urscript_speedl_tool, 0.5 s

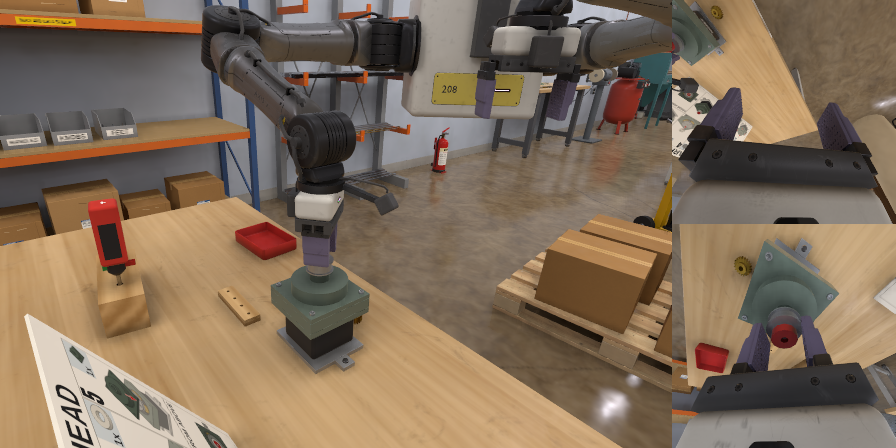R -17 289 549, 0 100 0, -20 0 -98, 41. L 263 74 581, 0 100 0, 100 0 -1, 94. Base. Camera 467, 1 41 91, 100 -2 0

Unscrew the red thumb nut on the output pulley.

speedl(in_tool([0.000, 0.000, 0.001, 0.00, 0.00, 0.00]), a=5) # right
rq_move(253) # right
speedl(in_tool([0.000, 0.000, 0.000, 0.00, 0.00, 0.00]), a=5) # left
rq_move(0) # left
set_base([0.000, 0.000, 0.000])
